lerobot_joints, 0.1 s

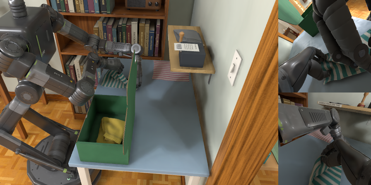R joints 51 -4 -91 91 -6 -68 107, 399 240 847, 19 51 -84, 96 6 26, 0, tips 16 42 123, 21 56 126, 4 56 125, -12 51 122, -28 52 109. L joints 42 24 -34 66 75 -85 -79, 500 166 775, 1 -1 -100, 9 100 -1, 40, tips 15 -18 124, 21 -73 125, 4 -73 125, -13 -68 122, -28 -71 110. Torso joints 310. Base. Camera 526 -984 1623, 1 78 -62, 100 0 1
{"right_j1.pos": 51.2, "right_j2.pos": -3.5, "right_j3.pos": -90.7, "right_j4.pos": 90.7, "right_j5.pos": -5.8, "right_j6.pos": -68.0, "right_j7.pos": 107.4, "right_grip.pos": 0, "right_thumb_x.pos": 15.9, "right_thumb_y.pos": 41.8, "right_thumb_z.pos": 123.3, "right_index_x.pos": 20.6, "right_index_y.pos": 56.1, "right_index_z.pos": 125.7, "right_middle_x.pos": 4.2, "right_middle_y.pos": 55.5, "right_middle_z.pos": 124.8, "right_ring_x.pos": -12.5, "right_ring_y.pos": 50.7, "right_ring_z.pos": 121.5, "right_little_x.pos": -27.9, "right_little_y.pos": 51.8, "right_little_z.pos": 108.9, "left_j1.pos": 42.4, "left_j2.pos": 24.3, "left_j3.pos": -34.1, "left_j4.pos": 65.8, "left_j5.pos": 75.0, "left_j6.pos": -84.5, "left_j7.pos": -78.6, "left_grip.pos": 41, "left_thumb_x.pos": 15.0, "left_thumb_y.pos": -18.4, "left_thumb_z.pos": 124.1, "left_index_x.pos": 20.6, "left_index_y.pos": -73.0, "left_index_z.pos": 124.9, "left_middle_x.pos": 4.2, "left_middle_y.pos": -73.2, "left_middle_z.pos": 124.5, "left_ring_x.pos": -12.6, "left_ring_y.pos": -68.0, "left_ring_z.pos": 121.6, "left_little_x.pos": -27.6, "left_little_y.pos": -70.8, "left_little_z.pos": 109.7, "t1.pos": 309.7, "forward.pos": 0.0, "left.pos": 0.0, "turn_left.pos": 0.0}

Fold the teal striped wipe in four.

{"right_j1.pos": 51.0, "right_j2.pos": -4.3, "right_j3.pos": -90.9, "right_j4.pos": 90.1, "right_j5.pos": -4.7, "right_j6.pos": -69.0, "right_j7.pos": 106.5, "right_grip.pos": 0, "right_thumb_x.pos": 16.6, "right_thumb_y.pos": 49.9, "right_thumb_z.pos": 120.3, "right_index_x.pos": 20.2, "right_index_y.pos": 48.0, "right_index_z.pos": 122.7, "right_middle_x.pos": 4.4, "right_middle_y.pos": 52.6, "right_middle_z.pos": 123.5, "right_ring_x.pos": -12.5, "right_ring_y.pos": 50.9, "right_ring_z.pos": 121.5, "right_little_x.pos": -27.9, "right_little_y.pos": 51.8, "right_little_z.pos": 108.9, "left_j1.pos": 42.4, "left_j2.pos": 24.2, "left_j3.pos": -34.1, "left_j4.pos": 65.6, "left_j5.pos": 75.0, "left_j6.pos": -84.4, "left_j7.pos": -78.8, "left_grip.pos": 41, "left_thumb_x.pos": 15.2, "left_thumb_y.pos": -18.8, "left_thumb_z.pos": 123.7, "left_index_x.pos": 20.6, "left_index_y.pos": -73.7, "left_index_z.pos": 125.0, "left_middle_x.pos": 4.2, "left_middle_y.pos": -73.4, "left_middle_z.pos": 124.6, "left_ring_x.pos": -12.6, "left_ring_y.pos": -68.6, "left_ring_z.pos": 121.6, "left_little_x.pos": -27.5, "left_little_y.pos": -70.6, "left_little_z.pos": 109.7, "t1.pos": 309.6, "forward.pos": 0.0, "left.pos": 0.0, "turn_left.pos": 0.0}
